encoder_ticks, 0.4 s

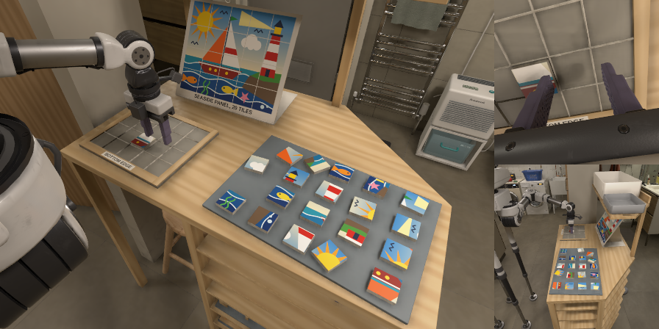R joints -86 101 100 111 83 77 -22, 639 241 53, 1 0 -100, -4 -100 0, 54. Torso joints 630. Base. Camera 222 -266 539, 62 36 -69, 50 -87 -1
1074,3194,3181,3312,2997,2924,1802,54,630,0,0,2048

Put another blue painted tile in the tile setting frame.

1195,3213,3168,3404,2995,2918,1589,54,630,0,0,2048
